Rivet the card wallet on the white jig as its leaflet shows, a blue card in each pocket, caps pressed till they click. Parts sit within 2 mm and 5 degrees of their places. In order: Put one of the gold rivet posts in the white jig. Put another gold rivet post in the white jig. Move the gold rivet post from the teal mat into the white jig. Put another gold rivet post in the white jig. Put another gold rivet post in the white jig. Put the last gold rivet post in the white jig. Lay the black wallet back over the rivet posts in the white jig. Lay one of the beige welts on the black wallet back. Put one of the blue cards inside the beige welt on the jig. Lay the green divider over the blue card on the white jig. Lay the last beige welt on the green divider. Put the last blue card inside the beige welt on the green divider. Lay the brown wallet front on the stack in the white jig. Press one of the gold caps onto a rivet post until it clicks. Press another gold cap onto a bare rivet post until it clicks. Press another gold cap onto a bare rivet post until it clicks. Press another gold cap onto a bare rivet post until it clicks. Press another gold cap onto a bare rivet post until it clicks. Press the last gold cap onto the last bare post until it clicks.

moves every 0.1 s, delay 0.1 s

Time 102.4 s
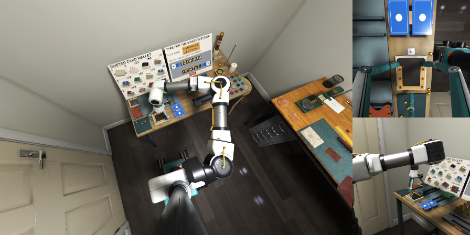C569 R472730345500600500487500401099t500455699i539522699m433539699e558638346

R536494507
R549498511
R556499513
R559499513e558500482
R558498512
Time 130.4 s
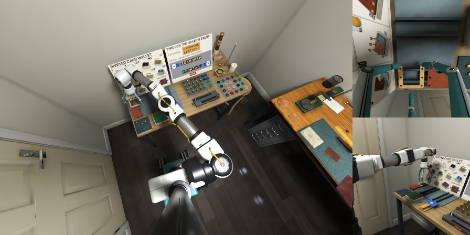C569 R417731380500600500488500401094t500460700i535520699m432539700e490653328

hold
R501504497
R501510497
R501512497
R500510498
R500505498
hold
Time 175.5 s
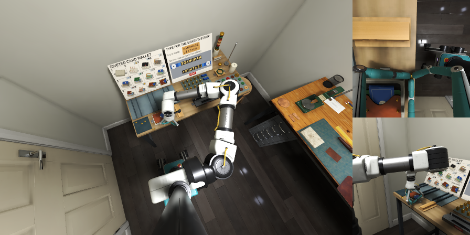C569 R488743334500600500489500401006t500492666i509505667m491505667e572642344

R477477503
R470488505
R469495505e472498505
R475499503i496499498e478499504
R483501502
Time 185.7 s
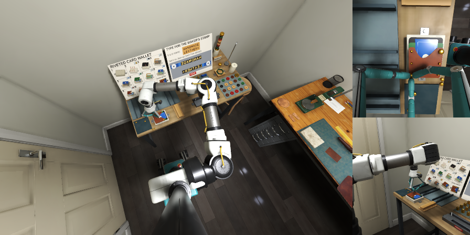C569 R455735347500600500489500401006t500491666i508505667m492505667e542642346

hold
R500501498
R500502498
R500503499
R499504499
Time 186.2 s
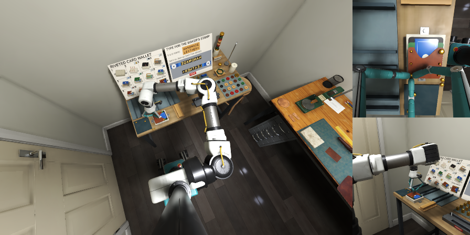C569 R455736347500600500489500401006t500491666i508505667m492505667e542642347

R499503499
R499502499
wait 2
R500504499t500501500i495498498m505498498
R500505499
R500507499
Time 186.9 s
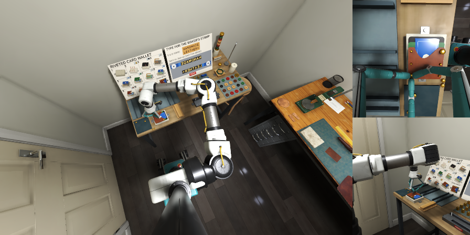C569 R455737347500600500489500401006t500491666i508505667m492505667e541643347

R500508499
R500509499
R500509499
hold
Rt500502499i495497499m504497499
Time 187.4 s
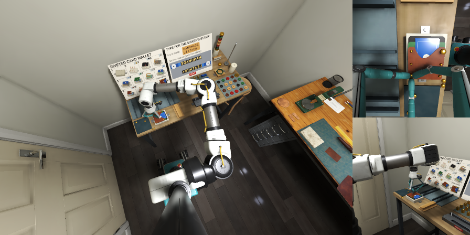C569 R455738348499600500489500401006t500491666i509505666m493505666e541644347

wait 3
R500505499t500501500i497499500m502499500
R500503499t500500501i499500500m501500500
R500501499t500499500i501500500m499500500
R500499499t500498500i502501500m498501500
Rt500497500
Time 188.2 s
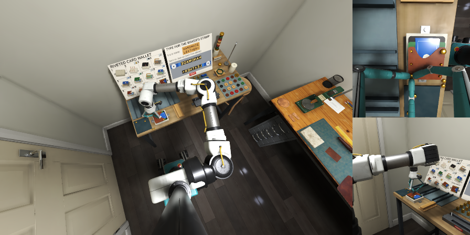C569 R455738347500600500489500401007t500491665i509505665m493505665e541643347

R500498499t500497501i503501501m497501501
Rt500497500m498501500
Rt500498501m497502501
R500498498t500498501i501501501
Rt500499502m498501501
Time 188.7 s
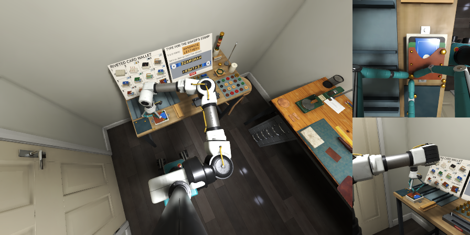C569 R455738347500600500489500401014t500486665i512506666m489507666e541643347

Rt500499501i501501501m498500501
R499498499t500499501i501501501
R497495498m499500501
R493491495
R482491488
R470495481
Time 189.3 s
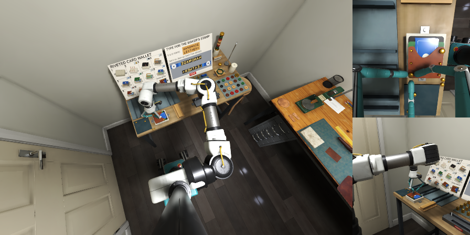C569 R454736346500600500489500401018t500484667i514508667m486508667e541643346

R463498476e464500495
R462500475e461500493
R469505480
R478510485
R488513491
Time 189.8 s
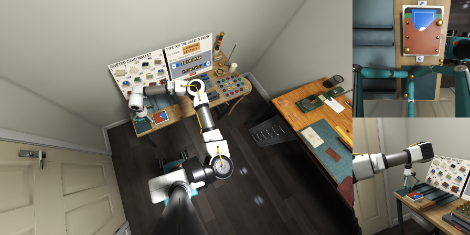C569 R441736338500600500489500401019t500484667i514508667m486508667e527642344

R495511496
R499507498
hold
hold
hold
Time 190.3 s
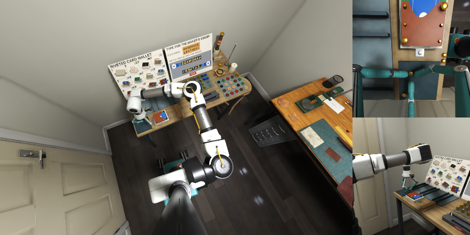C569 R438740336500600500489500401019t500484667i514508667m486508667e524645344

R498505499
R498511499
R498514499
R498512499
R499507498
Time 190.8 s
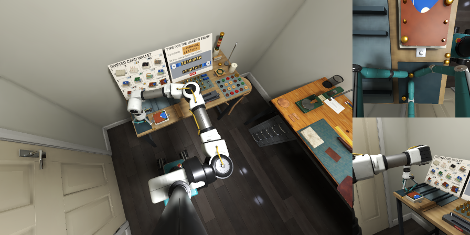C569 R437743336500600500489500401019t500484667i514508667m486508667e523647344

hold
hold
R500500499t500502501i498499500m502499500
Rt500504500i496498500m504498500
Rm504498500
Rt500505500i496498500m504498500
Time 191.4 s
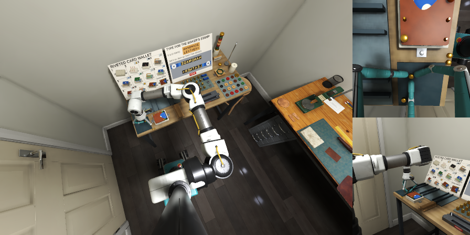C569 R437745336500600500489500401015t500486667i512507667m488507667e523648344

Rt500504500i496498500m504498500
Rt500499501i500499500m504498500
Rt500501499i498498498m502499498
Rt500503498i496497497m504498497
Ri495498497
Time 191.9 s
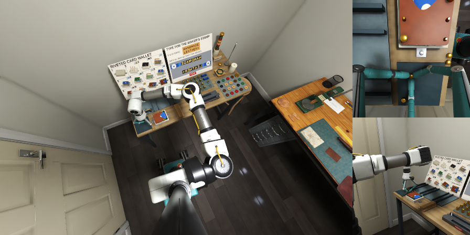C569 R437745336500600500489500401008t500488667i510505667m492505668e523648344

Ri495498498m504498498
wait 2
R499493499
R500486499
R504475498
R510468497
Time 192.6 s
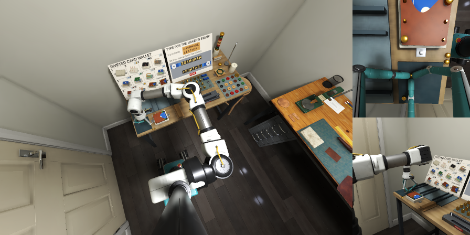C569 R438742336500600500489500401006t500490666i508505667m492504667e523647344

R525474494
R540486492
R547495490
R544498491
R536499492
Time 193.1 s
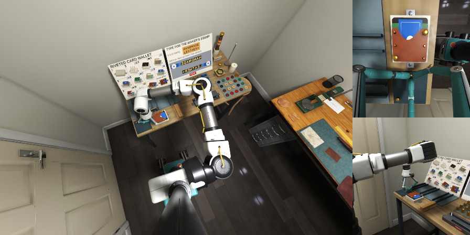C569 R449735334499600500489500401006t500490666i508505667m492504667e535641346

R528500493
R520501495
R512502496
hold
R502500498
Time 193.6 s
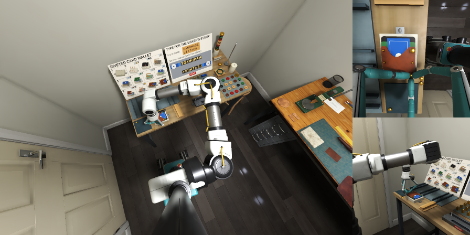C569 R461735331500600500489500401006t500490666i508505667m492504667e546640347

R500499499
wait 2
R499500498
R499500497
R499501497
R499501497
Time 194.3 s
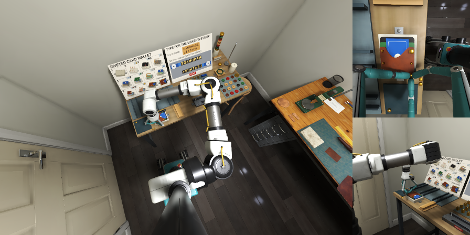C569 R462736331500600500489500401006t500490666i508505667m492504667e546640347

R500502498
R500503499
R500504499
R499504499
hold
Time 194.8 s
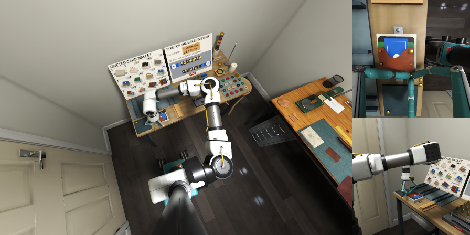C569 R462737331500600500489500401006t500490666i508505667m492504667e546641347

hold
hold
R500503499
R500505499
R500506499
R500507499
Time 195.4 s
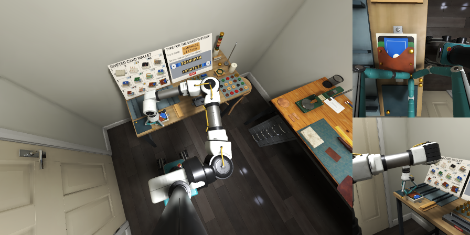C569 R462738331500600500489500401006t500490666i508505666m492504666e546641347

R500508499
R500509499
hold
hold
R500505499i497498500e499500500
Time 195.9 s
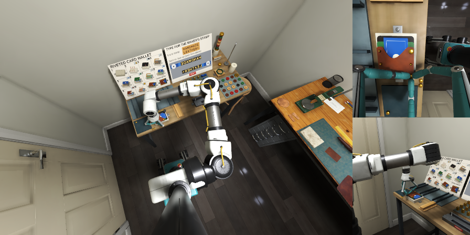C569 R461738332499600500489500401006t500491665i508505665m492504665e545642348

R500503499t500501500i499499500m501499500
R500501499t500499500i500500501m500500501
R500499499i501501500m499501500
Rt500498500i502501500m498501500
R499498499t500497500i503501500m497501500
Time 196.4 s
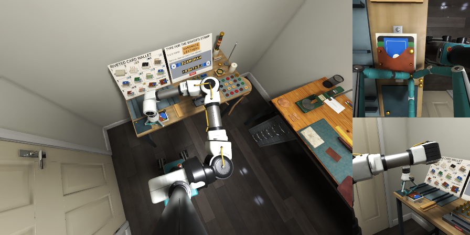C569 R462738331500600500489500401007t500490665i509505665m492504665e545640347

Ri502501500
Rt500498500m499501500
Rt500498501i502501501m498502501
Rt500498502
Ri502501502m498502502
R500498498i501501501m498501501
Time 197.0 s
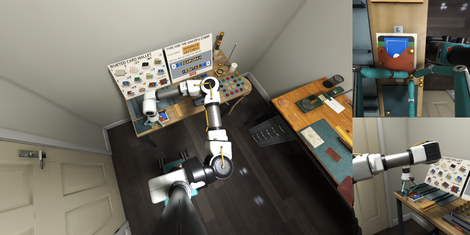C569 R462737331500600500489500401015t500486665i512507666m488507666e546640347

R499494498t500499501
R498491495
R491492486
R484495476
R480499471
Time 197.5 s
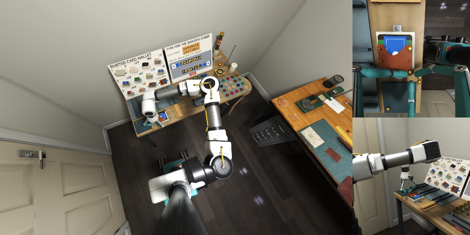C569 R460735328500600500489500401019t500484667i513508667m486508667e545639346

R480503471
R485509478
R491514486
R496514494
R499511497
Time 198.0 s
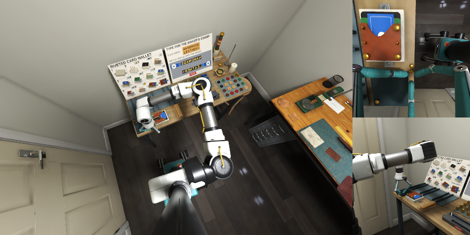C569 R454739319500600500489500401019t500484667i513508667m486508667e535640346

hold
hold
R500500499
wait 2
R499506499500497500500
R499511499500494500500
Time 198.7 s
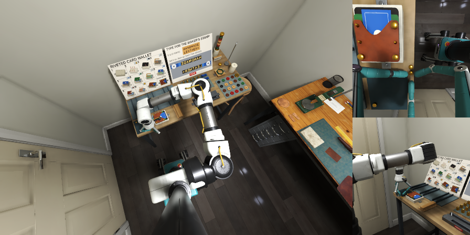C569 R454741319500600500489500401019t500484667i513508667m486508667e534642346

R499514499500494500500
R499511500500496500500
R499507499
R499503499500499500500
hold
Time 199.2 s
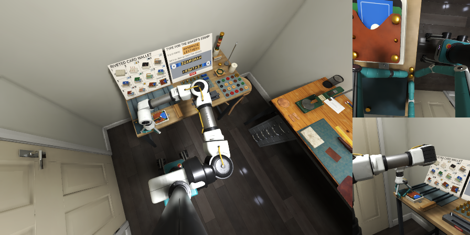C569 R454745319500600500495500400019t500484667i513508667m486508667e534645346

hold
hold
Rt500505500i496498500m504498500
hold
Rt500505500i496498500
Rt500505500i496498500m504498500
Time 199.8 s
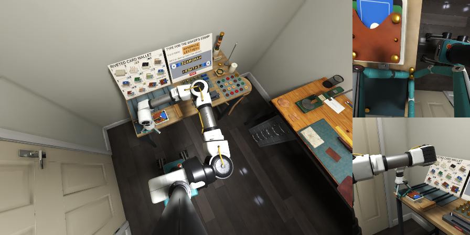C569 R454746319500600500496500400012t500488667i511506667m489506667e534645346

Ri496497500
Rt500500499i500499500m500499500
Rt500502498i497498498m503498498
Rt500503497i495497496m504497497
Ri495498497m504498497
Rt500503499m504498498
hold
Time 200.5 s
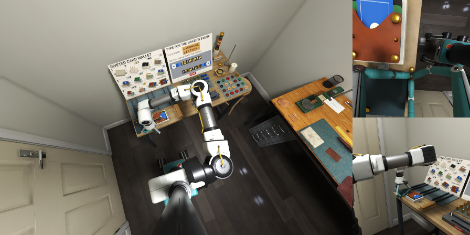C569 R454746319500600499496499400007t500491666i508505667m491505667e534645346

hold
R500494499m505498498
R500486499
R500475500
R503468502t500500501i497499498m503499498
R513472512i497499499e522484501
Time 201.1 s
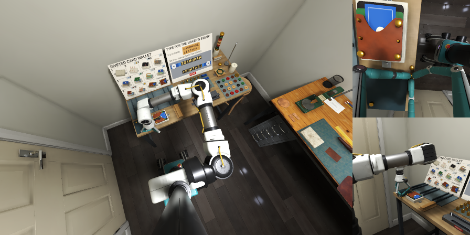C569 R454741319500600500496500400006t500492666i508505667m491505667e535643346

R524482523e533489502
R529492528e538494502
R528496527t500501499
R523498522
R519500518
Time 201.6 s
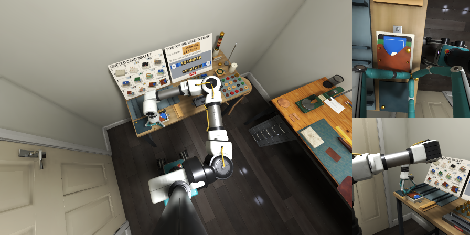C569 R463735328499600499496499400006t500491667i508505667m491505667e547638346

R513502513
R508502508
hold
hold
hold
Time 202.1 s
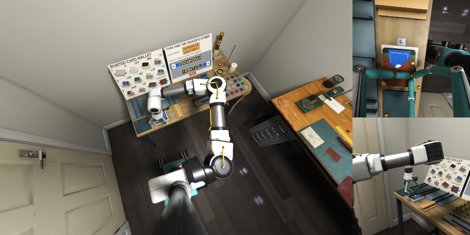C569 R469735334500600499496499400006t500491667i508505667m491505667e554639346

R499500498
R499501498
hold
R500502498
R500502499
R500503499
R499503499i496499498
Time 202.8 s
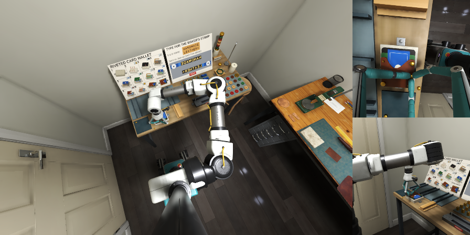C569 R469736334500600500496500400006t500491667i508505667m491505667e553640346

R499504499
hold
Rm504499498
hold
Ri495499498m504498498
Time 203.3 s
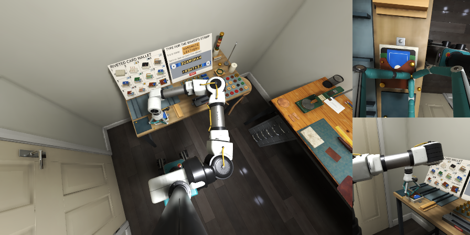C569 R468737334500600500496500400006t500492666i508505666m491505666e553640347

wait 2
R500503499
R500505499
R500506499
R500507499
R500508499
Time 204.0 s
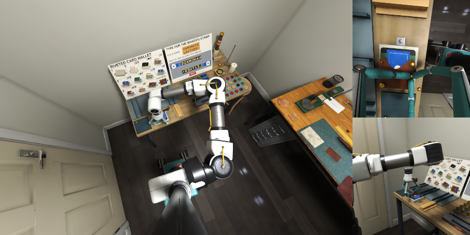C569 R468738334500600500496500400006t500491666i508505666m491505665e553640347

R500509499
Rt500502499i496498499m503498500
hold
hold
R499505499t500501500i498499500m502499500
R499503499t500500501i499500500m500500501
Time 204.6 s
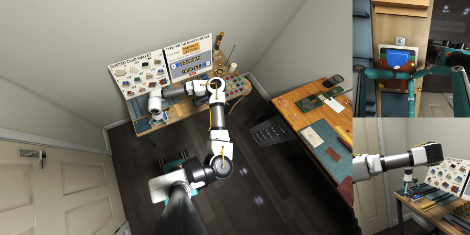C569 R468738335499600499496499400006t500491665i509505665m491505664e553641347

R499501499t500499500i501501500m499501500
R500499499t500498500m498501500
Rt500497500i502501500m497501500
R500498498t500497501i502501501m497501501
Rt500497501m497502501
